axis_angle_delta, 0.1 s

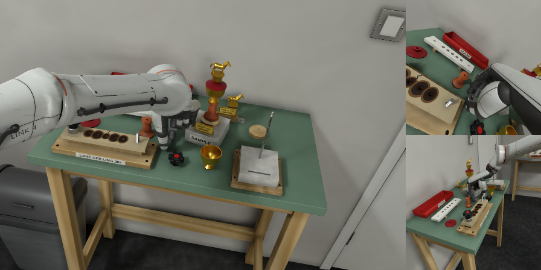R 789 -134 883, 5 1 -100, 98 19 5, 21, tips 22 44 177, 34 86 178, 9 86 178, -14 60 80, -31 59 72. Camera 79 -402 1513, 76 18 -62, 31 -94 11

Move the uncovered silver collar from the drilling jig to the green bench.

position: 0.0 0.0 0.0; rotation: 0.05 1.00 -0.01 0.1; gripper: 2.2; thumb: 0.0 -0.1 0.0; index: 0.0 0.1 0.0; middle: 0.0 0.1 0.0; ring: 0.0 0.0 0.0; little: 0.1 0.0 0.0
